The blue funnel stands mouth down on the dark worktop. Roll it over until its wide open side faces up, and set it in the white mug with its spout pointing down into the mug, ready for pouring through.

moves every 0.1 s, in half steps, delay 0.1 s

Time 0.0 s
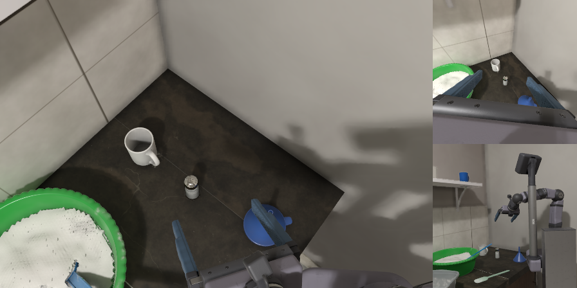C564 R499659295469558576595511530128e596613260

hold
R504512502500502500500
R511530507499506498500
R518556509499518496500
R526584509499532493500
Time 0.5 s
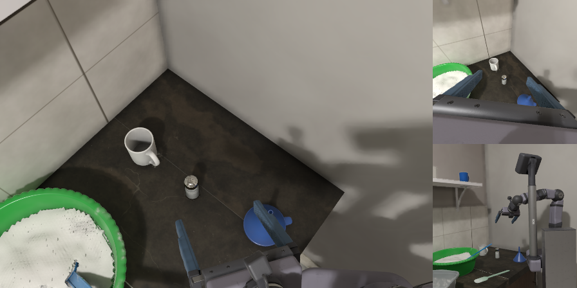C564 R501663296473558576596510527128e595613260

R529602507498542491500
R534606506496544493500
R535608507498542494500
R536608506499542496500
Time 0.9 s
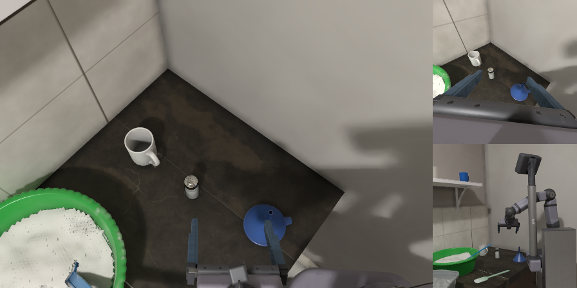C564 R509689298504560580600504492128e574612255

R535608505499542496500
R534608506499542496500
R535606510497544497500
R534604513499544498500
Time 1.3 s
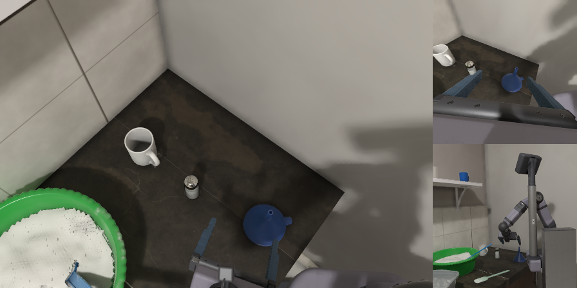C564 R516710300529560575593501463128e557616253

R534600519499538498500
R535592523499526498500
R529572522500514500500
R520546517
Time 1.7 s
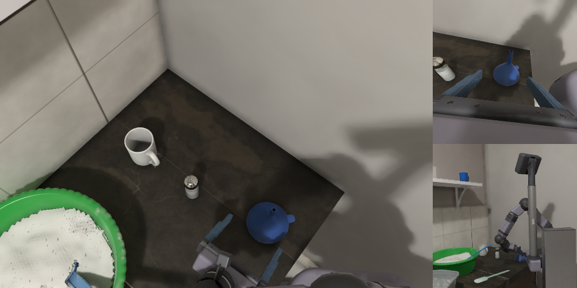C564 R524731304548559565581500441128e538627256

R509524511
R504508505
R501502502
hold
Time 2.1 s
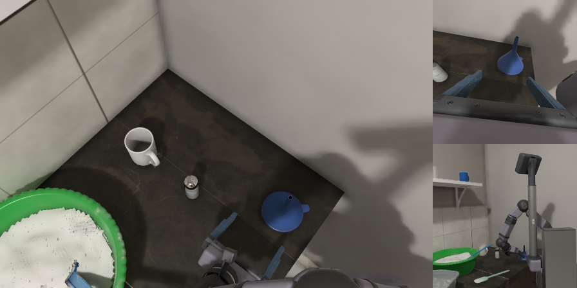C564 R526736306548559565580500440128e534629258

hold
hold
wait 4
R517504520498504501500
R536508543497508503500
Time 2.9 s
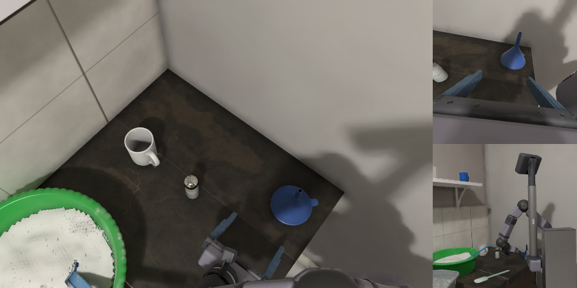C564 R526736306548559565580500440128e534629258

R554510562495514504500
R565508568494518505500
R555508553495512504500
R534506531497504503500
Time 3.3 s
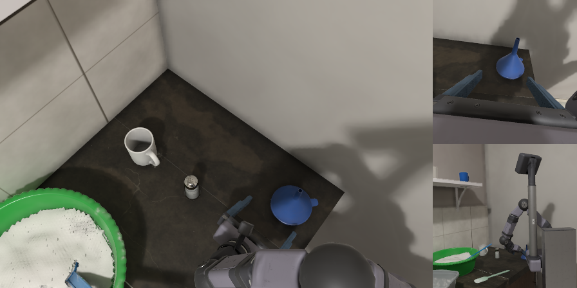C564 R539738320553563556573500432128e540626269

R516502513
R505500503
hold
hold
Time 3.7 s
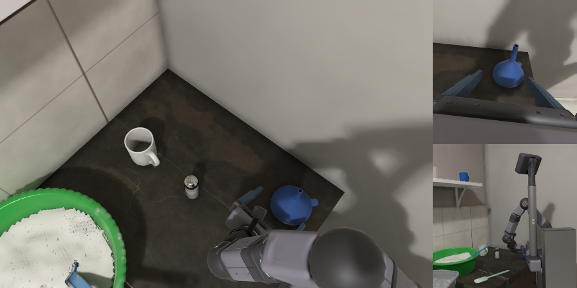C564 R542739322553564555573500431128e541626270

R500500500
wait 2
R509504508
R521510516498500501500
R532514523
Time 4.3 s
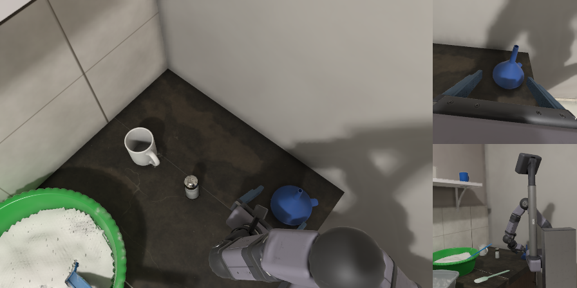C564 R544740324553565555573500431128e541626272

R536516525497496503500
R533518517497492503500
R526518512498490504500
R515514508
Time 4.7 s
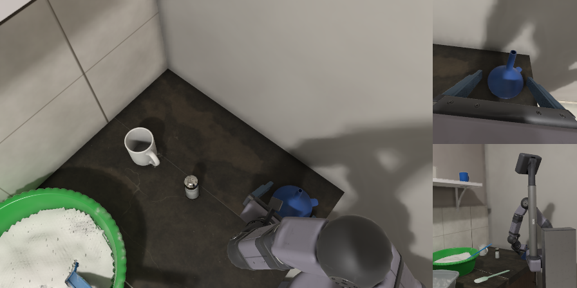C564 R551743328549567556575500434128e544625274

R507510505500498500500
R501506502
hold
hold
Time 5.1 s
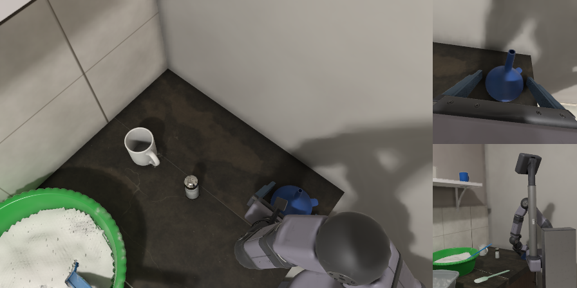C564 R552745329548567557576500435128e543626275

R500500500500500500476
hold
hold
hold
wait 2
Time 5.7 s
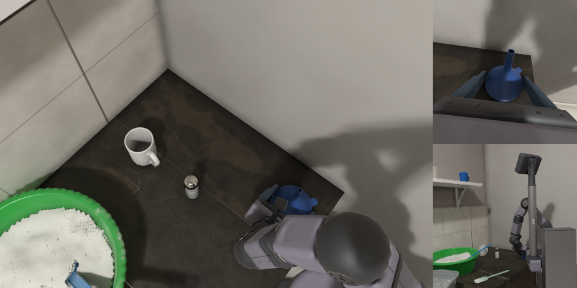C564 R552745329548567557576500435106e543626275

R500500500500500500493
hold
hold
hold
hold
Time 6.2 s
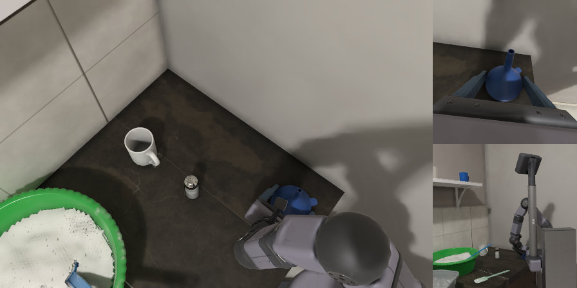C564 R552745329548567557576500435103e543626276

hold
R500474500501500502500
R497450500507506505500
R492440499521520519500
R483442501534532534500
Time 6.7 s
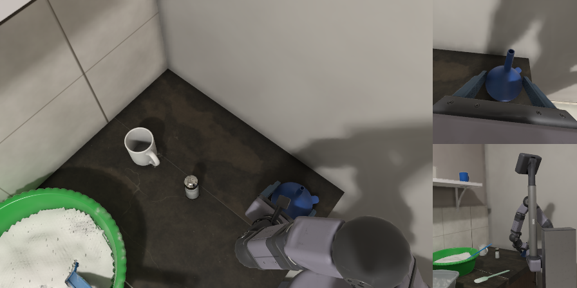C564 R552738329548566558574506433103e548622273

R480454504540538542500
R480470504543540545500
R475480505543540545500
R473484505541538546500
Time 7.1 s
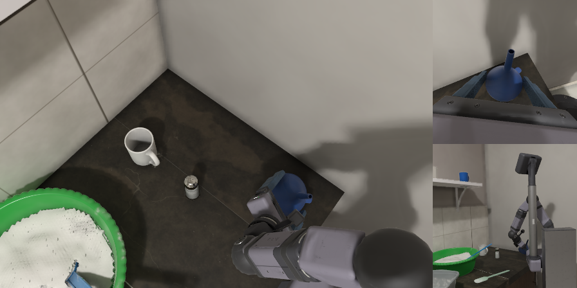C564 R547729329545562565543548424103e553619269

R471488506541538549500
R470492504541536552500
R467494504539534553500
R465496505538532554500
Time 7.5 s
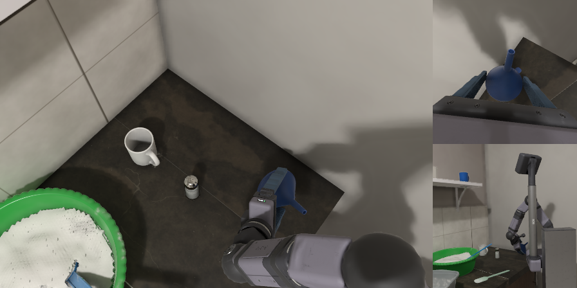C564 R540727330542557571499579438103e550620267

R467498507536532556500
R467502507536532556500
R465504505536530559500
R465504505536530559500
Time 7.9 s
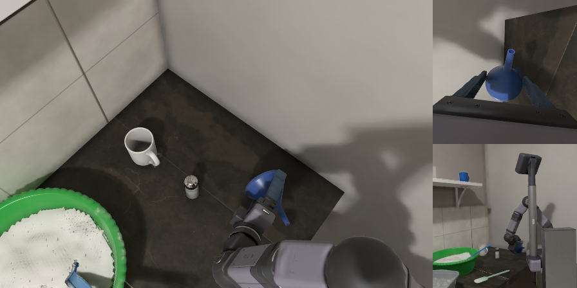C564 R532727332537551578447580473103e543624267

R467504504534528560500
R470508504533526561500
R471510506531526562500
R473510505530524564500
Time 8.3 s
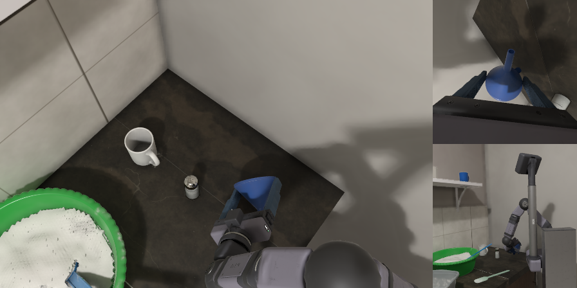C564 R526728333532546583417555502103e539626266

R477512504527522561500
R478516502523518556500
R478522502519514544500
R481528503514510533500
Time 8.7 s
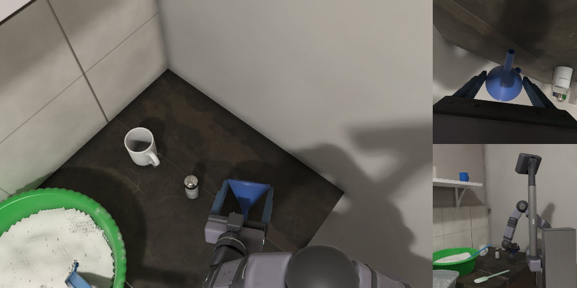C564 R520732334526541587404509525103e532632266

R488528502507506518500
R496524501
hold
R500504500
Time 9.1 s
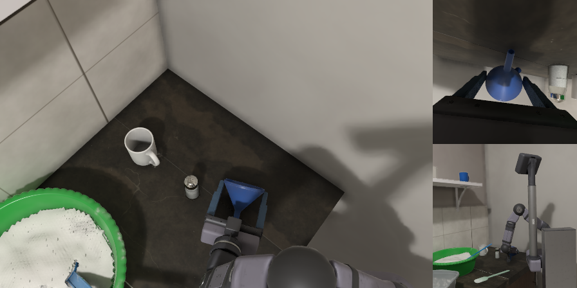C564 R519737334526540588404501528103e528636266

hold
hold
R500500500501500502512
hold
hold
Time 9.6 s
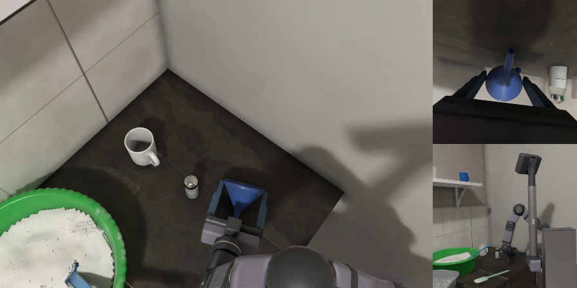C564 R519737334525540588404500527103e528636266

hold
hold
hold
R500500500497500500500
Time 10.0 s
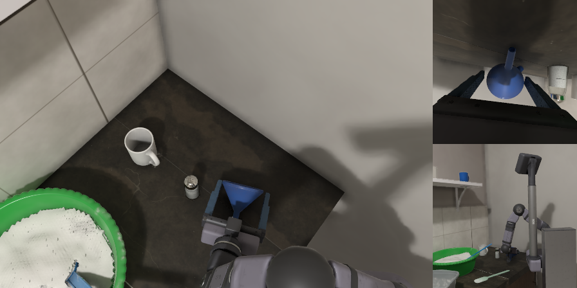C564 R519737334525540588404500527115e528636266

R500498500483500504500
R503498500465502508500
R505498503449502514500
R505498506440500516500
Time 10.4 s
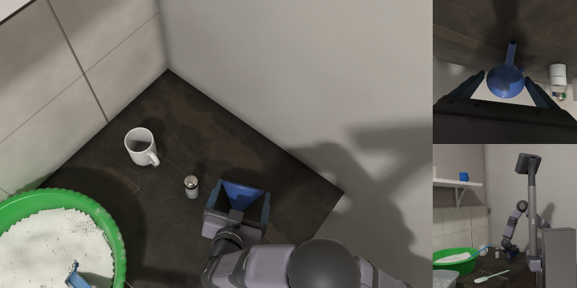C564 R519737334524557579404501528115e535630268

R504498507442500515500
R501500507449500514500
R499502506455500512500
R501502502459498511500
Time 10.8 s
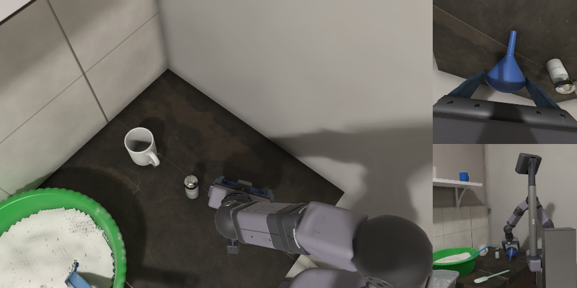C564 R519736336515586549404501529115e553620273

R500504497458498512500
R499504496455500512500
R499504496451500513500
R498502491446498514500
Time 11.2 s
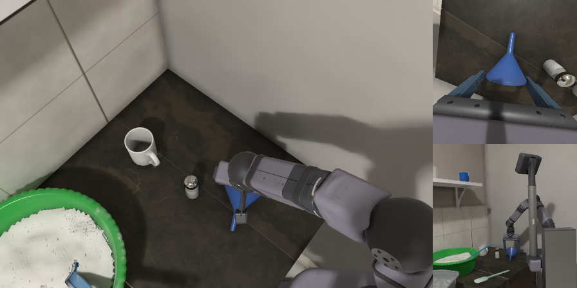C564 R519737336507598519404501529115e558619279

R497500490443498516500
R495498491443498516500
R496498495456500513500
R497500497471500509485
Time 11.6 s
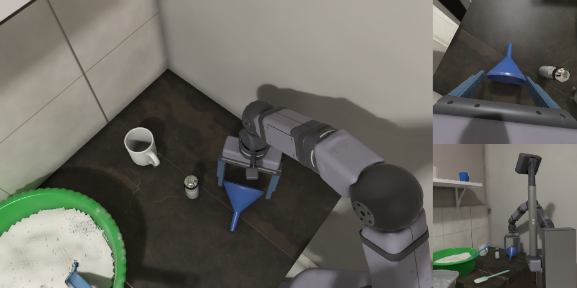C564 R519737335495597478404501528115e558626293

hold
hold
R500502497500500500500
hold
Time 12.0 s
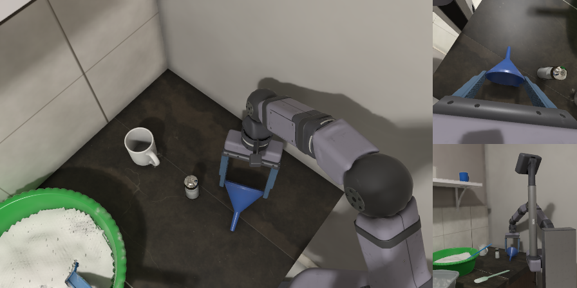C564 R519736335492595469404501528104e558630299

R500502500500500500495
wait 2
R497478500
R494448502502498499500
R479418510508494501500
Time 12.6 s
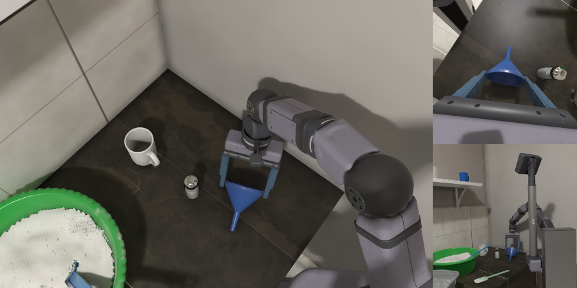C564 R518735335492595469404501528104e558629298

R462402516518488503500
R445404525531478506500
R432416531540472508500
R420428535543470508500
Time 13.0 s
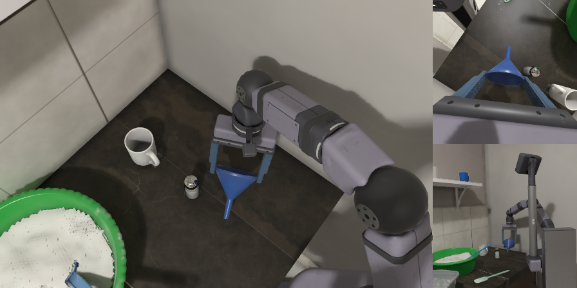C564 R511715338492598482402496518104e559624290

R413434539545468510500
R407444541545468510500
R402450542547468510500
R398458543547468510500
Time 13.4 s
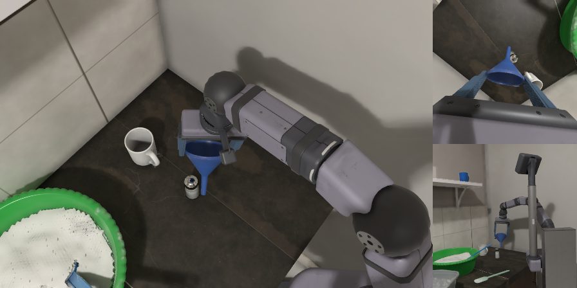C564 R492701347487598513401488491104e555622283

R398462543547468510500
R399470545550466510500
R401476544551464512500
R410484539550466510500
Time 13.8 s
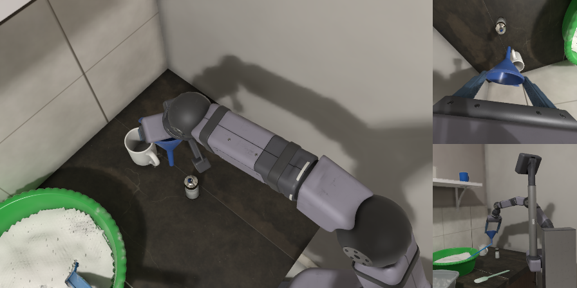C564 R469692357474587542408491462104e550624280

R420492533546468508500
R441504520530478508500
R465512511515490506500
R485508507507496502500
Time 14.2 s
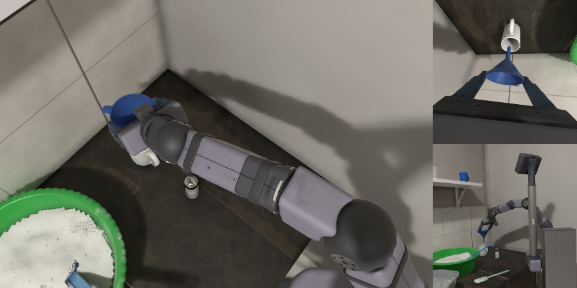C564 R452690363457568559420501441104e546626280

R497504503
hold
hold
hold
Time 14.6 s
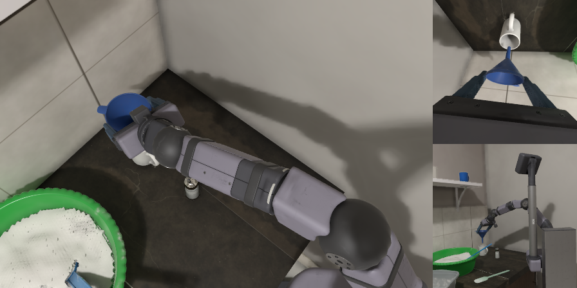C564 R450691364455566561421502439104e545626280

hold
R500500500
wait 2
R497520503
R494542505502498499500
R495564507
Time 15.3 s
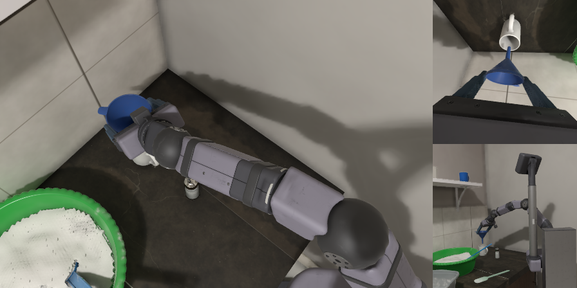C564 R450695364456566561421502439104e544627281

R498574504
R498574501
R497566500
R500552500
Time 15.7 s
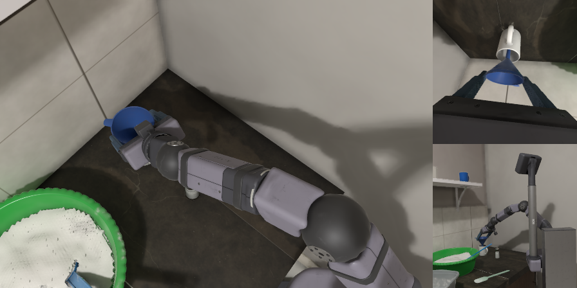C564 R449710365455566561421503439104e540631283

R500540500
R500526500
R500516500
R500508500
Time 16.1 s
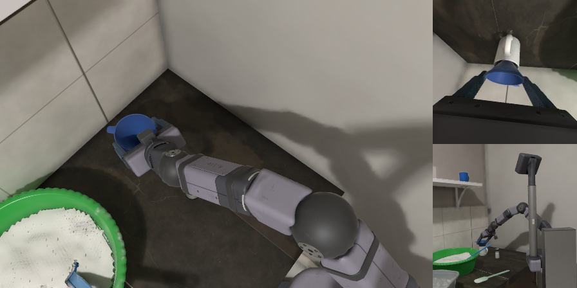C564 R449718365455566560421503438104e538634285

hold
hold
hold
R500500500500500500518
hold
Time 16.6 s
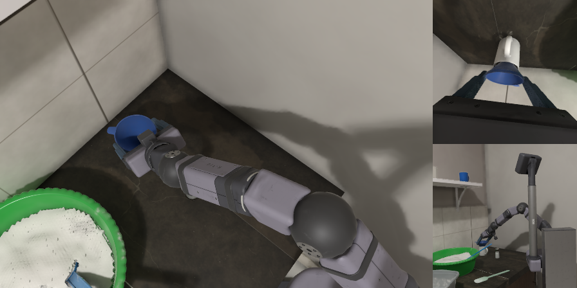C564 R449719365455566560421503438109e537634285

hold
hold
R506494495
R513482484
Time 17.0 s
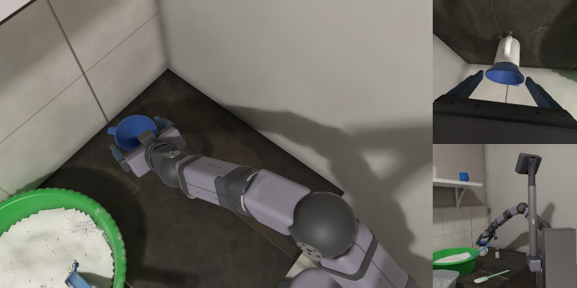C564 R449719365455566560421503438122e537634285

R519464473
R527448464
R529440463
R527438467
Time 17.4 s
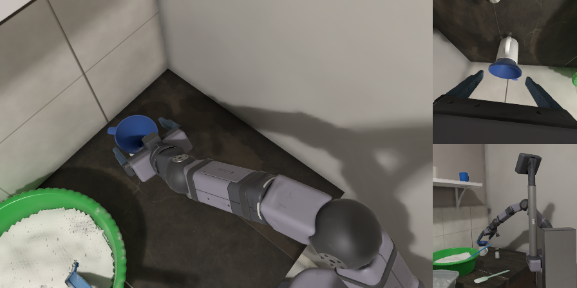C564 R454708358455566561421503438122e545626279

R521450475
R511464483
R505480491
hold
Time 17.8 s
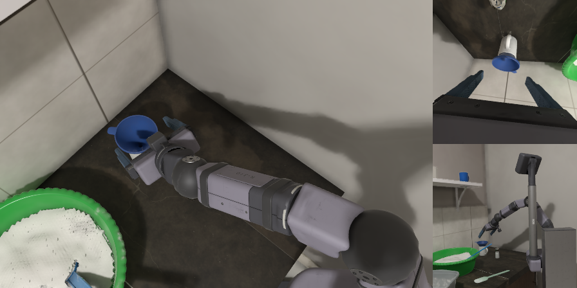C564 R457699354455566561421503438122e550622275

hold
hold
hold
hold
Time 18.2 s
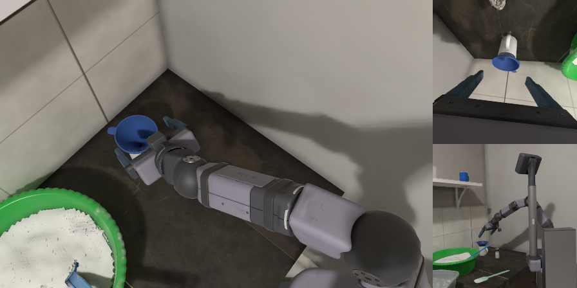C564 R457699353455566560421503438122e551621275

hold
hold
hold
hold
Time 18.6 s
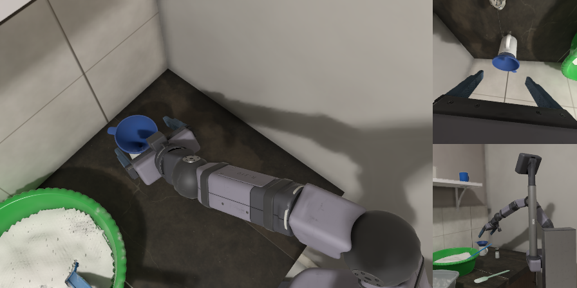C564 R457699353455566560421503438122e551621275

done
